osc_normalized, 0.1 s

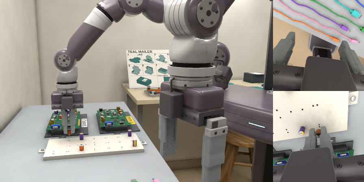R 493 -354 38, 0 0 -100, 96 -29 0, 11. L 430 149 132, 0 0 -100, 0 -100 0, 94. Base. Camera 688 447 319, -47 -86 -19, -88 48 0

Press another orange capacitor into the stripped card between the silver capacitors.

[-0.098, -0.076, 0.040, 0.000, 0.000, 0.000, 1.00, 0.000, 0.000, 0.000, 0.000, 0.000, 0.000, -1.00, 0.000, 0.000, 0.000]
